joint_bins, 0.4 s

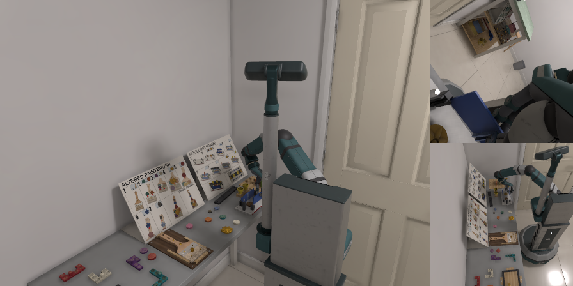R joints -61 50 74 102 145, 277 403 77, -42 -4 -91, -3 -100 5, 5, tips 15 37 125, 24 56 126, 6 57 126. Torso joints 614. Base. Camera -976 -302 870, 74 59 -33, 62 -79 -3

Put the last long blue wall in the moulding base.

129 129 127 126 127 0 128 128 128 128 128 128 128 128 128 128 128 128 128
